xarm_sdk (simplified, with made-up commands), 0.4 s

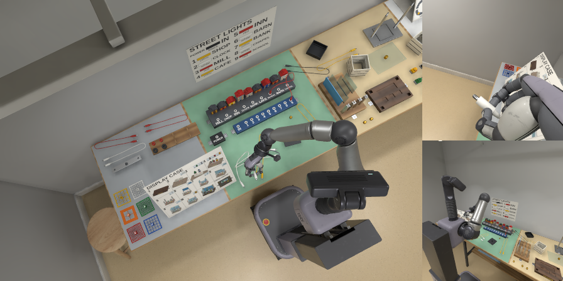R 289 160 324, -60 10 -79, 16 99 0, 0, tips 18 30 89, 16 47 91, 6 38 52, -9 36 47. Base. Camera 129 319 1687, 28 -4 -96, -45 -89 -9
arm.set_servo_cartesian([288.8, 159.7, 323.6, 179.9, -37.6, 171.0])
arm.set_gripper_position(1)
arm.move_thumb(17.6, 29.7, 89.5)
arm.move_index(15.5, 46.9, 91.1)
arm.move_middle(5.7, 37.9, 52.4)
arm.move_ring(-8.7, 36.5, 46.5)
base.move(0.0, 0.0, 0.0)

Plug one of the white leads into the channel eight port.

arm.set_servo_cartesian([278.6, 148.4, 454.1, 179.7, -37.9, 164.0])
arm.set_gripper_position(0)
arm.move_thumb(18.9, 49.0, 76.8)
arm.move_index(19.6, 29.6, 78.1)
base.move(0.0, 0.1, 0.0)
